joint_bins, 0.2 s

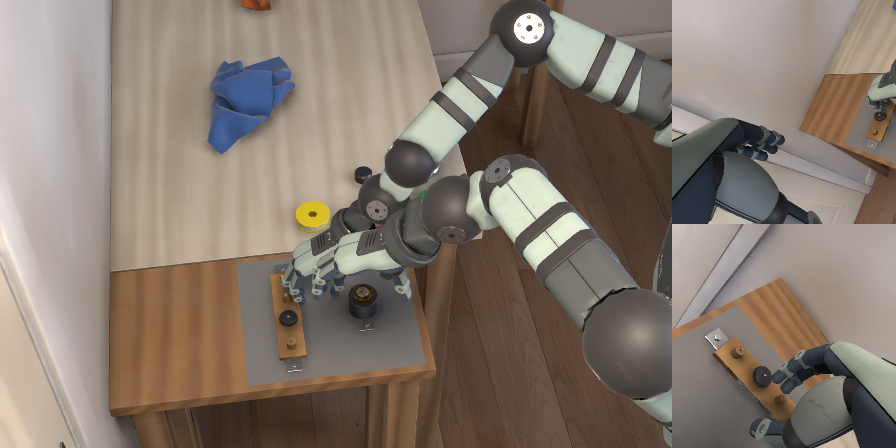R joints 113 11 47 89 32 9 -32, 586 -30 67, 0 0 -100, 93 37 0, 36, tips 12 15 105, 20 64 105, 5 64 105, -9 34 55. L joints 157 26 53 114 59 -16 -7, 478 129 319, 0 0 -100, -100 0 0, 81, tips 13 10 103, 18 -89 104, 3 -89 105, -11 -90 102. Torso joints 714. Base. Camera 309 871 1327, 17 -63 -76, -97 -24 -2

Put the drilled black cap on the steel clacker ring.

116 114 126 96 124 116 123 116 128 128 128 128 128 128 128 128 128 128 128 128 128 128 128 128 128 128 128 255 128 128 128 128 128 128 128 128 128 128 128 128 128 128 128 128
